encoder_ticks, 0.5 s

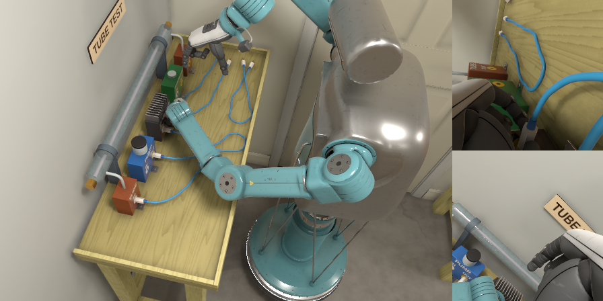R joints 132 8 -84 90 -91 96 -98, 444 32 416, 0 0 -100, 100 0 0, 62, tips 15 -7 124, 15 95 126, 6 43 74. L joints 58 -1 -54 60 55 -50 -68, 598 -89 31, 54 -7 -84, 12 99 -1, 3, tips 18 -34 106, 20 -58 108, 7 -45 63. Torso joints 328. Base. Camera 267 761 1108, 8 -57 -81, -98 -21 5
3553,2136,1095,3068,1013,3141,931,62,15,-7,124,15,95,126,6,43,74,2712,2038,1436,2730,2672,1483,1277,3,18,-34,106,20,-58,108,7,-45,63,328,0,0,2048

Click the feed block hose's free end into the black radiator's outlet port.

3554,2135,1095,3068,1013,3142,931,31,15,14,109,17,72,108,6,43,74,2710,2060,1437,2794,2653,1451,1323,14,17,-26,107,17,-68,107,7,-44,67,328,0,0,2048
